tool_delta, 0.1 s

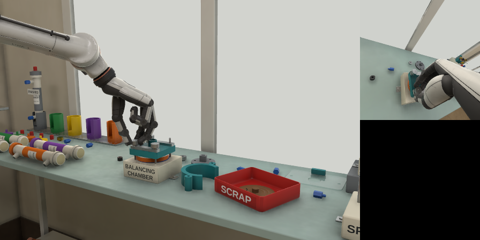R -141 259 1058, 1 100 1, 92 -1 39, 12, tips 17 48 176, 34 80 178, 8 84 178, -14 61 80, -31 59 72. Camera 375, 0 19 98, 100 1 0

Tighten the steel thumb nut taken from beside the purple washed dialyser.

R499500500501500501488t502505499i499498499m500497499r500500500l501500500
